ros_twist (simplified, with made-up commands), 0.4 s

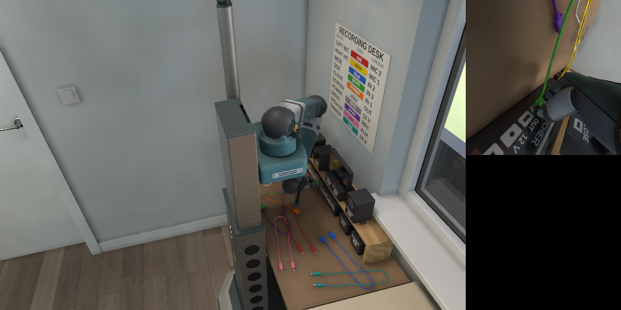R 301 188 48, 91 4 -42, -15 96 -24, 3, tips 21 36 124, 15 63 127, 7 45 62. Base. Camera -257 -997 1219, 11 79 -60, 97 -21 -9

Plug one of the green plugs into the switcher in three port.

twist: {linear: {x: -0.025, y: 0.005, z: -0.002}, angular: {x: 0.42, y: 0.37, z: -0.29}}
gripper: {position: 0.000}
thumb: {thumb_x: 0.000, thumb_y: 0.000, thumb_z: 0.000}
index: {index_x: 0.000, index_y: 0.000, index_z: 0.000}
middle: {middle_x: 0.000, middle_y: 0.000, middle_z: 0.000}
cmd_vel: {linear: {x: 0.001, y: 0.000}, angular: {z: -0.005}}
